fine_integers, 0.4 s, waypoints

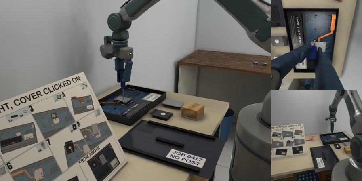R 680 -36 128, 0 0 -100, 97 -25 0, 20. Base. Camera 54 812 471, 51 -79 -35, -84 -54 -1
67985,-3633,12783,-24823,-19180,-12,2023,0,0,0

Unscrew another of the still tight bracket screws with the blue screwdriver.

66408,-4178,12820,-30642,-6714,124,0,4,-2,0
